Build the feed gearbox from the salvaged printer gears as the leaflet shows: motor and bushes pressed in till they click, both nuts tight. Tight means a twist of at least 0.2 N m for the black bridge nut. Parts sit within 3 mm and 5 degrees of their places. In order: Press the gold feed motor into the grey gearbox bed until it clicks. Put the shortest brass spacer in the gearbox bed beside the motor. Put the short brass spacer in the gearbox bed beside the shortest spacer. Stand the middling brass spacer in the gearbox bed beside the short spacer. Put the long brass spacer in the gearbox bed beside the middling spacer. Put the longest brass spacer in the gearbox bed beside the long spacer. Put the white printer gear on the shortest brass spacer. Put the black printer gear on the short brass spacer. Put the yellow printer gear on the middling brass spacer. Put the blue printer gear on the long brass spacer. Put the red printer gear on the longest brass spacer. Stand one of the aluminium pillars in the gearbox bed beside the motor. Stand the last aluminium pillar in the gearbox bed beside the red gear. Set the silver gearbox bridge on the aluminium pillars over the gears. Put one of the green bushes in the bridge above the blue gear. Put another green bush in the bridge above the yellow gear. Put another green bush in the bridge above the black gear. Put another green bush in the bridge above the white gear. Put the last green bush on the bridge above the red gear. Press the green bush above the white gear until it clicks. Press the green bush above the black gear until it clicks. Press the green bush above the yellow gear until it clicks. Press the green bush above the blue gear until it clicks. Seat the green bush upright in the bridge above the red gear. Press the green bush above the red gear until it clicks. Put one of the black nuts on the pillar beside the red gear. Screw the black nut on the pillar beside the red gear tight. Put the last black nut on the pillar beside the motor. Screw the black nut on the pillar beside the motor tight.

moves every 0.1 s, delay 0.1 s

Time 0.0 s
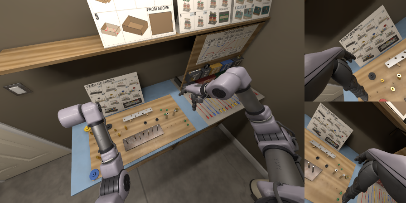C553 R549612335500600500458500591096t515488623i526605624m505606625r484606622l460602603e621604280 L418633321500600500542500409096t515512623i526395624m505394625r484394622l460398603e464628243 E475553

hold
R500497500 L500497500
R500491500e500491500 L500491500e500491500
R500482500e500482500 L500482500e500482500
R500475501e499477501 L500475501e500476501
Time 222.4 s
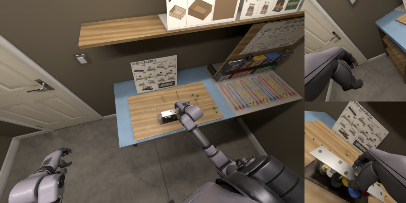C561 R552682332500600502475498597035t515520625i523570625m505570625r488543556l472540551e595647236 L382664250500600500549500413044t515482624i523424626m505424625r487424622l466423609e425636156 E471562

R501501499
R501502499500501499500
hold
R499502500
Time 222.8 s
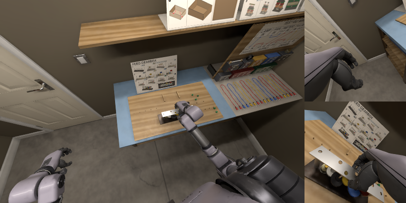C561 R552682331501600502475499597035t515520625i523570625m505570625r488543556l472540551e595647236 L382665250500600500549500413044t515482624i523424626m505424625r487424622l466423609e425636156 E471562

R500503500
R500503500
hold
hold
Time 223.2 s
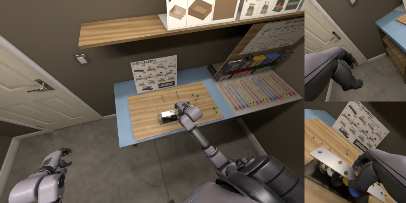C561 R552683332501600502475499597035t515520625i523570625m505570625r488543556l472540551e594648235 L382665250500600500549500413044t515482624i523424626m505424625r487424622l466423609e425636156 E471562

hold
R500497500
R500495500
R500494500
R500494500
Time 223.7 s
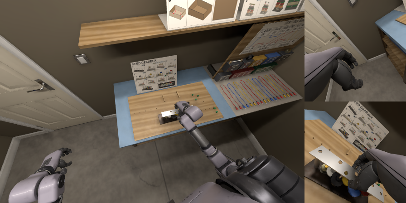C561 R552682331501600502475499597035t515520625i523570625m505570625r488543556l472540551e595647236 L382665251500600500549500413044t515482624i523424626m505424625r487424622l466423609e425636156 E471562

hold
hold
hold
R500501501500499500500
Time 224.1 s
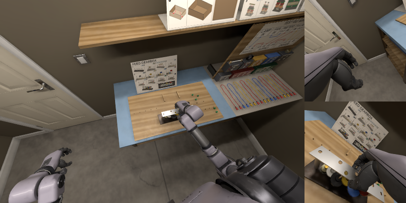C561 R552681331501600502475499597035t515520625i523570625m505570625r488543556l472540551e595647236 L382665250500600500549500413044t515482624i523424626m505424625r487424622l466423609e425636156 E471562

R500502501
hold
hold
hold
R500501501
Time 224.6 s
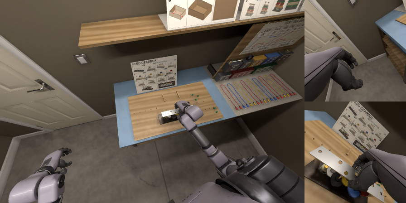C561 R552682332501600502475499597035t515520625i523570625m505570625r488543556l472540551e595647236 L382664250500600500549500413044t515482624i523424626m505424625r487424622l466423609e425636156 E471562

R500502501500499501500
R499502500
R500503500
R499503500
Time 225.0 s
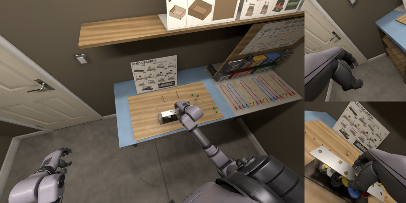C561 R552682332500600502474498596035t515520625i523570625m505570625r488543556l472540551e596647236 L382665251500600500549500413044t515482624i523424626m505424625r487424622l466423609e425636156 E471562

R500502500
hold
hold
hold
R500503500
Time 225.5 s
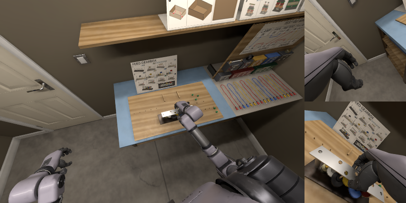C561 R552683332500600502474498596035t515520625i523570625m505570625r488543556l472540551e596647236 L382665250500600500549500413044t515482624i523424626m505424625r487424622l466423609e425636156 E471562

R500506500
R500506500
R500505500
R500505500
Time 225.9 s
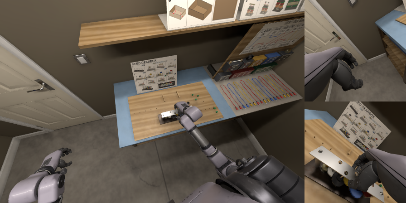C561 R552685332500600502474499596035t515520625i523570625m505570625r488543556l472540551e595647236 L382664250500600500549500413044t515482624i523424626m505424625r487424622l466423609e425636156 E471562

R500505500
R501503500
R500502500
R500502500
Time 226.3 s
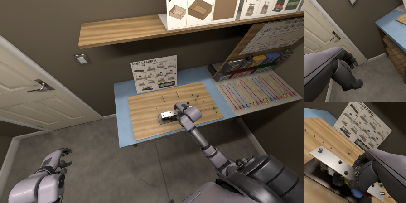C561 R552687332500600502474499596035t515520625i523570625m505570625r488543556l472540551e595647235 L382664250500600500549500413044t515482624i523424626m505424625r487424622l466423609e425636156 E471562

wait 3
R500500500t501509499i500496500m500496499
Rt501500500i500499500m500499500
Rt500499500i500501500m500501500
hold
R500499500t499500500i500501500m500501500
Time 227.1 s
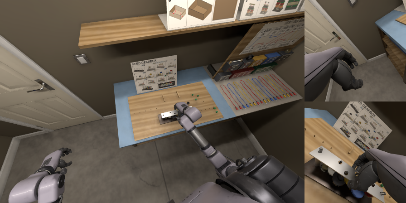C561 R552688332500600502474498596037t515518625i523571625m505571626r488543556l472540551e594648235 L382665251500600500549500413044t515482624i523424626m505424625r487424622l466423609e425636156 E471562

R500496500t500499500i500501500m500501500
R500486500t500495500i501505500m500506500r500500501
R502477502500501500500t500493500i501508500m500509500r500498505l500499504
R513474511500505500500t500495500i501508500m500508500r500497506
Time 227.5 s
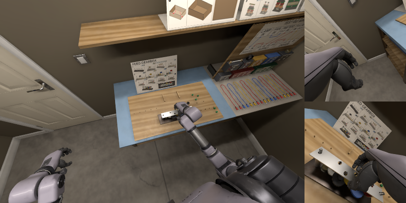C561 R552685332500600502474498596041t515517625i523573625m505573626r488543556l472540551e595647235 L382665250500600500549500413044t515482624i523424626m505424625r487424622l466423609e425636156 E471562

R524478520499510500500r500497507l500499504
R535485529499513500500r500499506l500499504
R539494533500515500500l500499504
R541499534500516500500l500499504
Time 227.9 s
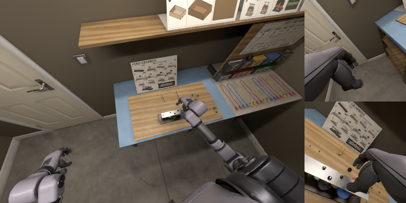C561 R560677339500600501486499599054t515512625i524581625m505581626r489539563l473539555e607641246 L382664251500600500549500413044t515482624i523424626m505424625r487424622l466423609e425636156 E471562

R541502534500517500500l500499502
R540507533500516500500l500499501
R539513532500515500500
R538519532500515500500
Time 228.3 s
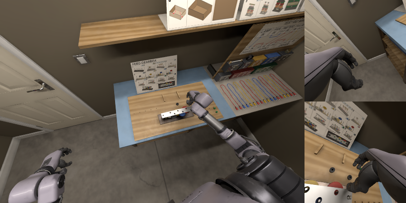C561 R577677353500600500509500600054t515512625i524581625m505581626r489540565l473538559e617633257 L382665251500600500549500413044t515482624i523424626m505424625r487424622l466423609e425636156 E471562

R537523531500515500500r500500501
R536526530500515500500
R535526530501514499500
R535526530501514499500
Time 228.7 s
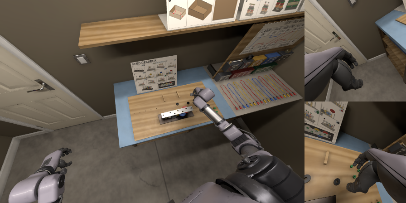C561 R593686366499600500530501595054t515512625i524581625m505581626r489540566l473538559e614633265 L382665250500600500549500413044t515482624i523424626m505424625r487424622l466423609e425636156 E471562

R534527529500514499500
R528522524500512499500
R520516517500508499500
R510510509501504499500
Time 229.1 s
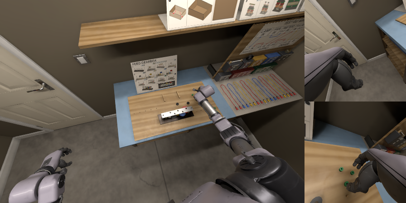C561 R607696378499600500548501588054t515512625i524581625m505581626r489540566l473538559e604634275 L382664251500600500549500413044t515482624i523424626m505424625r487424622l466423609e425636156 E471562

hold
hold
hold
hold
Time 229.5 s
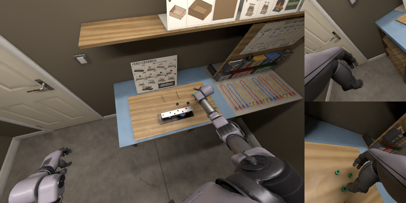C561 R610698380500600500551500586054t515512625i524581625m505581626r489540566l473538559e601634278 L382665250500600500549500413044t515482624i523424626m505424625r487424622l466423609e425636156 E471562

hold
B499501495
B496505482
B493510464
B490514448
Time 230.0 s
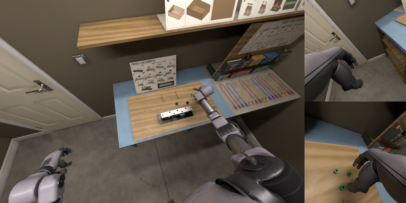C561 R611698379500600501551500586054t515512625i524581625m505581626r489540566l473538559e601634277 L382664252500600500548500412044t515482624i523424626m505424625r487424622l466423609e424636157 E471562

B488517438
B488517437
B489515443
B492511458
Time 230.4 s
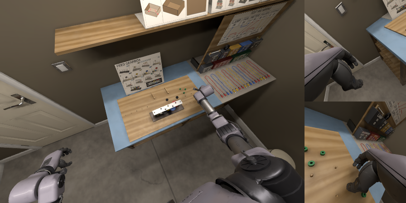C562 R613700372500600500553500585054t515512625i524581625m505581626r489540566l473538559e601636270 L382666248500600500547500412044t515482624i523424626m505424625r487424622l466423609e422638153 E471562

B496506477
R500500500
hold
hold
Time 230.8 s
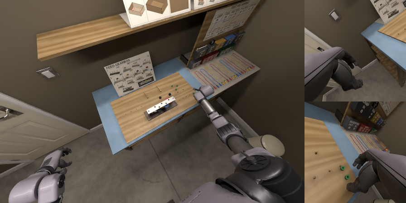C562 R611703376500600501550500587054t515512625i524581625m505581626r489540566l473538559e603639273 L384669245500600500550500413044t515482624i523424626m505424625r487424622l466423609e427641151 E471562

R500500500
hold
hold
R500502500m500499500
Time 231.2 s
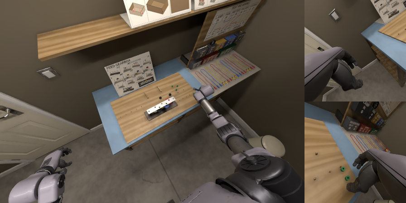C562 R611703376500600500550500586054t515512625i524581625m505581626r489540566l473538559e603639273 L384669245500600500549500413044t515482624i523424626m505424625r487424622l466423609e427641151 E471562

R499511500t500504500i500496500m500496500
R499520499t500505500i500495500m500495500
R498522499m500494500
R500518499t500505500i500495500m500494500
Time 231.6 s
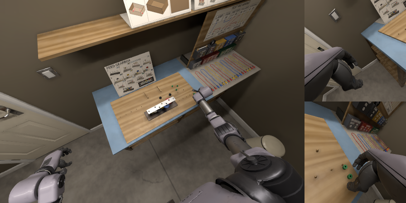C562 R611708375500600500550500586047t515515625i523577625m505577626r489540566l473538559e600640274 L384669245500600500550500413044t515482624i523424626m505424625r487424622l466423609e427641151 E471562

R500513500t500505500i500495500m500494500
R500509500i500495500m500494500
R500505500t500505500i500495500m500494500
R500503500t500505500i500495500m500494500
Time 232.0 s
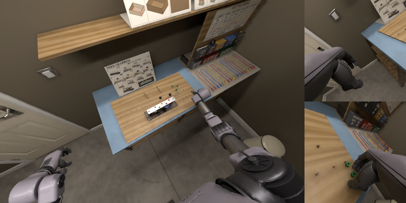C562 R611713375500600500550500586035t515520625i523572625m505570626r489540566l473538559e596641275 L384669245500600500550500413044t515482624i523424626m505424625r487424622l466423609e427641151 E471562

Rt500506500i500495500m500494500
Rt500506500i500495500m500494500
Rt500506500i500495500m500494500
Rt500506500i500495500m500494500
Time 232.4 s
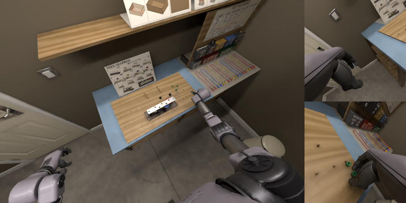C562 R611714375500600500550500586023t515526625i522566625m505562626r489540566l473538559e596641276 L384669245500600500550500413044t515482624i523424626m505424625r487424622l466423609e427641151 E471562

Rt500506500i499495500m500494500
Rt500507500i499495500m500494500
Rt500508499i499495500m500494499
Rt500508499i499494500m500494499
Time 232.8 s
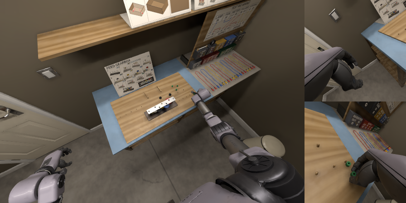C562 R611714375500600500550500586011t515532625i522560626m505555626r489540566l473538559e596641276 L384669245500600500549500413044t515482624i523424626m505424625r487424622l466423609e427641151 E471562

Rt500505499i500498500m500498499
Rt501509497i500497498m500497498r500500499
R500499500t501513496i500495497m500495497r500500497l500500498
R499488500t502515495i500494497m500494497
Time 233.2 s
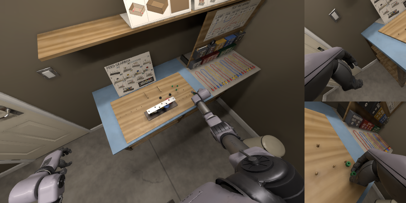C562 R611714375500600500550500586008t515533625i521559626m505554626r489540566l473538559e596641276 L384669245500600500549500413044t515482624i523424626m505424625r487424622l466423609e427641151 E471562

R497476499i499493498r500500497l500500497
R486471494500497500500t501513496r500500497
R473472489499495500500r500500497l500500498
R461475485499492500500r500500497l500500498
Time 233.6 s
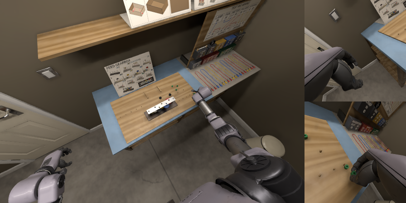C562 R607704374500600501548499588007t515535625i521559626m505554626r489540562l473538556e601640272 L384669245500600500549500413044t515482624i523424626m505424625r487424622l466423609e427641151 E471562

R457478485500491500500
R455480484500491500500r500501497l500500498
R454480483500491500500
R455480483500491501500r500501498l500501498
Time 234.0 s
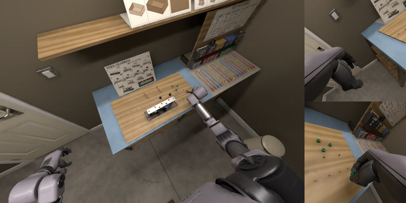C562 R590695367501600501537499593007t515535625i521559626m505554626r489540559l473538554e602643265 L384669245500600500550500413044t515482624i523424626m505424625r487424622l466423609e427641151 E471562

R455480483500491501500
R454479484500491500500i499492497r500501498l500501498
R454479484499491500500
R455480484499491500500
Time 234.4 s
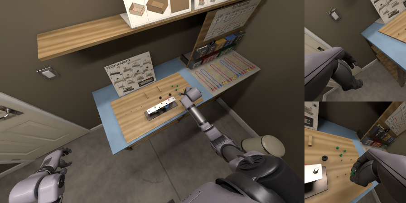C562 R571686360501600502525498597006t515535625i521559626m505554626r488541557l473539552e596648260 L384669245500600500550500413044t515482624i523424626m505424625r487424622l466423609e427641151 E471562

R454481483500491500500r500501500l500501499
R454486483500491500500
R453493483500491500500
R454504483500491500500
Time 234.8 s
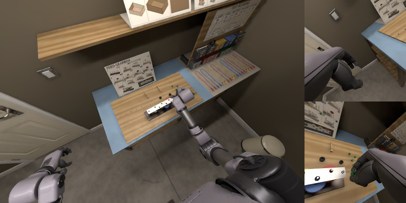C562 R552680353501600502513498599006t515535625i521558625m505554626r488543556l472539551e581653256 L384669245500600500550500413044t515482624i523424626m505424625r487424622l466423609e427641151 E471562

R456514483500491500500t500508498i500495498m500495498l500501500
R464517486500493500500
R474514491500495500500
R486508495500497500500t500510497m500496498
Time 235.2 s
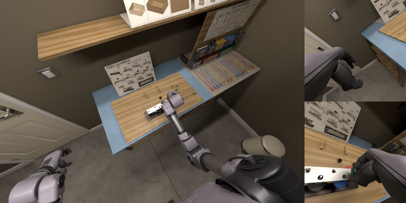C562 R536684347501600502502498600007t515534625i521558625m505554626r488543556l472540551e564656248 L384669245500600500550500413044t515482624i523424626m505424625r487424622l466423609e427641151 E471562

hold
hold
hold
Ri500494498m500495497
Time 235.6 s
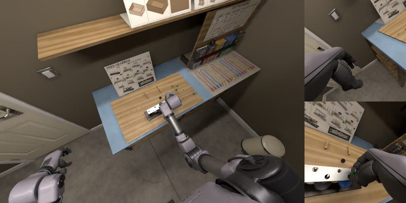C562 R533686346501600502500498600007t514534625i521559625m505554626r488543556l472540551e561656246 L384669245500600500550500413044t515482624i523424626m505424625r487424622l466423609e427641151 E471562

hold
Rt501511497
R501500501
hold
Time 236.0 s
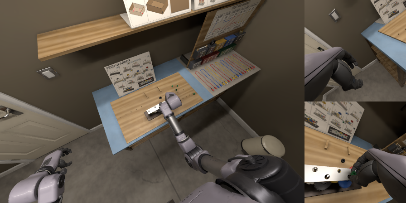C562 R533686346501600502500498600007t514534625i521558625m505554625r488543556l472540551e561656246 L384669245500600500549500413044t515482624i523424626m505424625r487424622l466423609e427641151 E471562

hold
hold
R499503499t501512496
R499506498i499493498
R499507498m500494497
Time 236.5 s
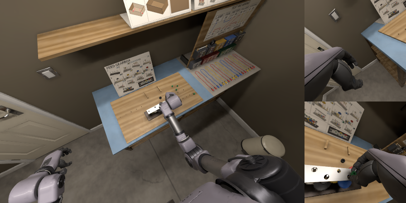C562 R534686346501600502500498600007t514534625i521558625m505554625r488543556l472540551e561656246 L384669245500600500549500413044t515482624i523424626m505424625r487424622l466423609e427641151 E471562

R499506499
R500505500
R500505500
hold
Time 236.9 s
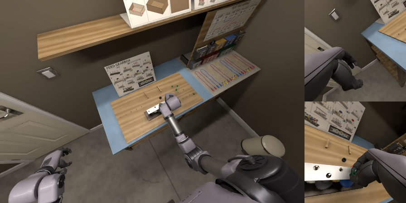C562 R533689345501600502500498600007t515534624i521558625m505554625r488543556l472540551e561656245 L384669245500600500549500413044t515482624i523424626m505424625r487424622l466423609e427641151 E471562

hold
hold
R500502500
R500503500
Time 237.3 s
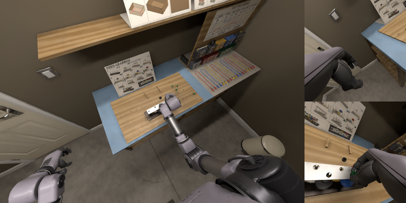C562 R533689346501600502500498600007t515534624i521558625m505554625r488543556l472540551e561656245 L384669245500600500549500413044t515482624i523424626m505424625r487424622l466423609e427641151 E471562

hold
hold
R500501500t501509497i500495498m500496498
Rt500503499i500498499m500498499
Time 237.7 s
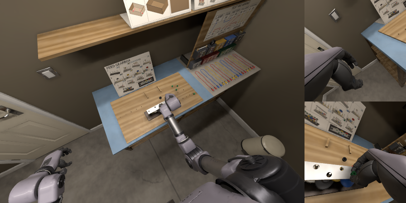C562 R533690346501600502500498600007t514534625i521558625m505554625r488543556l472540551e561656245 L384669245500600500550500413044t515482624i523424626m505424625r487424622l466423609e427641151 E471562

Rt500499500i500501500m500501500
hold
R500499499i500502500m500501500
R500496499t500499500m500501500
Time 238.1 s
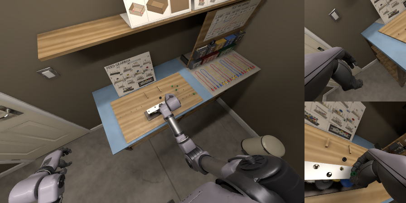C562 R533690346501600502500498600010t514532625i521559625m505555625r488543556l472540551e561656245 L384669245500600500550500413044t515482624i523424626m505424625r487424622l466423609e427641151 E471562

R500487500t500497500i500503500m500503500
R502478502t500494500i501507500m500510500r500499503l500499502
R514475507500498500500t501492500i501510500m500513500r500498506l501498505
R528478513500496500500t501491500i501511500m500514500r500497507l501497505
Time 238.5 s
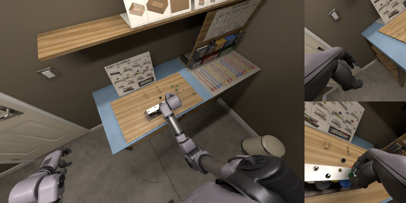C562 R534685346501600502500498600016t514529625i522563625m505559625r488542557l472540551e561656246 L384669245500600500550500413044t515482624i523424626m505424625r487424622l466423609e427641151 E471562

R541486519499495500500t500490500i501511500m500512500r500499506l500498506
R546496521499494500500i501507500m500508500r500500504
R546507520499494500500t500496500i500503500l500500503
R544515519500494501500
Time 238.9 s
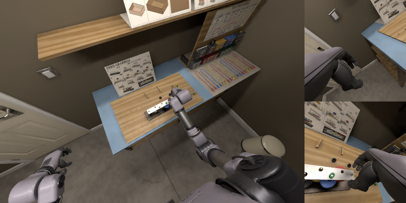C562 R548680352501600501493499600041t515519625i523576625m505575625r489540564l473537558e580654255 L384669245500600500549500413044t515482624i523424626m505424625r487424622l466423609e427641151 E471562

R542521519500495501500r500500501
R542525519500495501500
R541527518500495500500
R541528518500495500500
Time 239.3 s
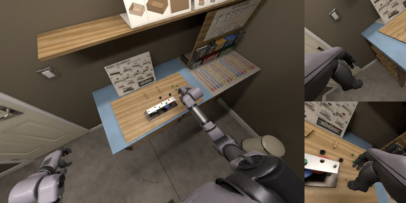C562 R566687360500600500485500599044t515517625i523576625m505576625r489540566l473537559e600646261 L384669245500600500549500413044t515482624i523424626m505424625r487424622l466423609e427641151 E471562

R541527519500495500500
R540526518500495501500
R533521515500496501500
R523516510501497500500
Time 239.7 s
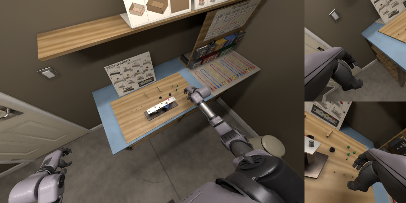C562 R583699368500600499477500597044t515517625i523576625m505576625r489540566l473537559e607640266 L384669245500600500549500413044t515482624i523424626m505424625r487424622l466423609e427641151 E471562

R512508506
hold
hold
R500501500
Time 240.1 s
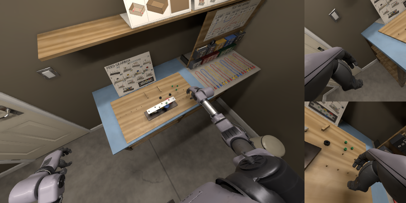C562 R589703371499600500475500597044t515517625i523576625m505576625r489540566l473537559e608638269 L384669245500600500549500413044t515482624i523424626m505424625r487424622l466423609e427641151 E471562

hold
hold
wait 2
R499500499
hold
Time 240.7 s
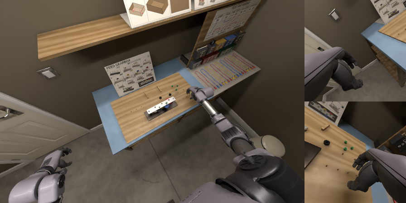C562 R589703371500600500475500597044t515517625i523576625m505576625r489540566l473537559e608639269 L384669245500600500550500413044t515482624i523424626m505424625r487424622l466423609e427641151 E471562

R499500500
hold
hold
hold
B501496504
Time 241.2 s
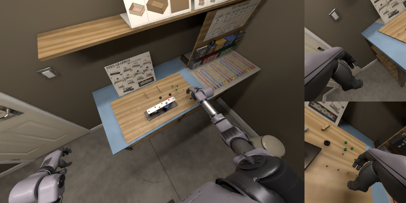C562 R589703371500600500475500597044t515517625i523576625m505576625r489540566l473537559e608639269 L384669245500600500549500413044t515482624i523424626m505424625r487424622l466423609e427641151 E471562

B502485516
B504469533
B507455548
B509446557
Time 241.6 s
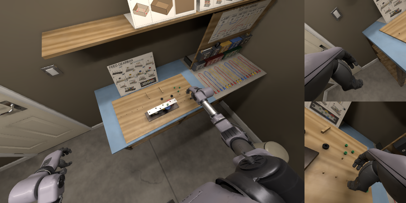C561 R585700375500600500476500597044t515517625i523576625m505576625r489540566l473537559e602635270 L380666251500600500549500413044t515482624i523424626m505424625r487424622l466423609e419637157 E471562

B510443561
B509447557
B507456547
B504471531
